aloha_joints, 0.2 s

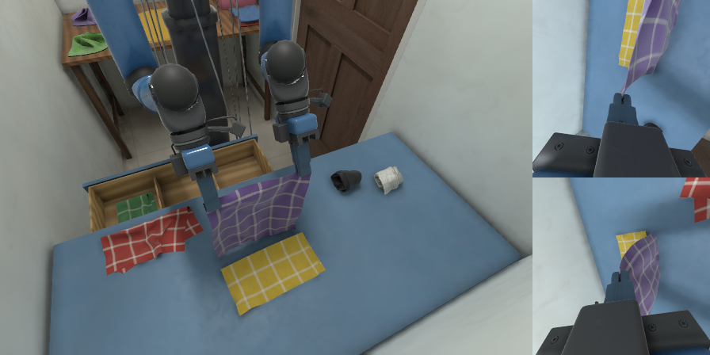R joints -11 9 115 -5 -92 98, 569 -145 996, 53 1 -85, -85 -1 -53, 2. L joints -23 12 111 -12 -93 -70, 564 65 995, 53 1 -85, -85 -2 -53, 2. Torso joints 727. Base. Camera 860 -170 1444, -55 27 -79, 41 91 2
[-0.397, 0.206, 1.940, -0.218, -1.631, -1.219, 0.02, -0.185, 0.154, 2.010, -0.092, -1.607, 1.709, 0.02, 0.727, 0.000, 0.000, 0.000]

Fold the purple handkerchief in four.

[-0.414, 0.150, 1.971, -0.227, -1.608, -1.198, 0.00, -0.193, 0.093, 2.042, -0.096, -1.578, 1.718, 0.00, 0.727, 0.000, 0.000, 0.000]
